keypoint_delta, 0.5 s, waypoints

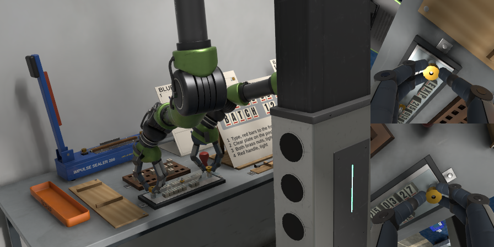R 28 560 1391, 2 100 -1, 99 -2 12, 14, tips 0 -16 145, 12 14 146, -12 15 147. L -154 560 1262, 2 100 -2, -90 3 43, 14, tips 0 16 145, 12 -14 146, -12 -14 146. Base. Camera 605, -2 28 96, 100 9 0

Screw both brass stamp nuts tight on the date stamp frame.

R502499499508500510480501492t500512495i500491497m500492497 L502498498513500505479502504t500488495i500507498m500507498 B500500500
